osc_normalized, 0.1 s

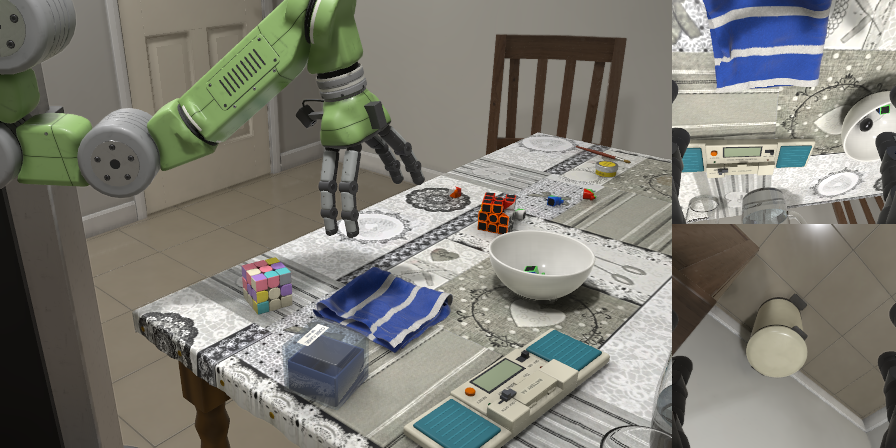R 634 2 178, 0 0 -100, 0 100 0, 126, tips 18 -74 147, 18 74 147, -18 74 147, -18 -74 147. L 86 629 175, 0 27 -96, -74 65 18, 126, tips 18 74 147, 18 -74 147, -18 -74 146, -18 74 147. Camera 924 560 517, -91 2 -41, 3 100 -1

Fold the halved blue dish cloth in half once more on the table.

done
